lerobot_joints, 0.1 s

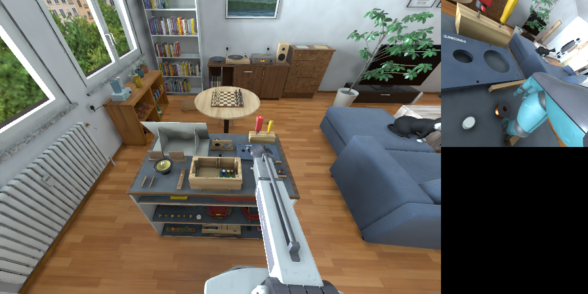R joints 1 78 127 -34 -58 64, 723 -94 72, 0 0 -100, 61 -79 0, 31, tips 15 13 122, 15 82 123, 6 36 87, -9 31 78, -18 32 70. Torso joints 694. Base. Camera 37 173 879, 73 2 -69, 2 -100 0
{"j1.pos": 1.5, "j2.pos": 78.4, "j3.pos": 127.5, "j4.pos": -33.6, "j5.pos": -58.1, "j6.pos": 64.0, "grip.pos": 33, "thumb_x.pos": 14.8, "thumb_y.pos": 13.0, "thumb_z.pos": 122.0, "index_x.pos": 15.2, "index_y.pos": 82.0, "index_z.pos": 123.1, "middle_x.pos": 6.2, "middle_y.pos": 36.3, "middle_z.pos": 86.8, "ring_x.pos": -8.7, "ring_y.pos": 31.2, "ring_z.pos": 77.9, "little_x.pos": -18.4, "little_y.pos": 32.1, "little_z.pos": 70.0, "t1.pos": 694.0, "forward.pos": 0.0, "left.pos": 0.0, "turn_left.pos": 0.0}

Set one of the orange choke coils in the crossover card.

{"j1.pos": 1.5, "j2.pos": 78.0, "j3.pos": 128.8, "j4.pos": -33.7, "j5.pos": -57.7, "j6.pos": 64.3, "grip.pos": 34, "thumb_x.pos": 15.0, "thumb_y.pos": 13.5, "thumb_z.pos": 122.0, "index_x.pos": 15.4, "index_y.pos": 81.5, "index_z.pos": 123.3, "middle_x.pos": 6.2, "middle_y.pos": 36.3, "middle_z.pos": 86.9, "ring_x.pos": -8.5, "ring_y.pos": 31.0, "ring_z.pos": 77.1, "little_x.pos": -17.8, "little_y.pos": 32.6, "little_z.pos": 70.4, "t1.pos": 693.9, "forward.pos": 0.0, "left.pos": 0.0, "turn_left.pos": 0.0}
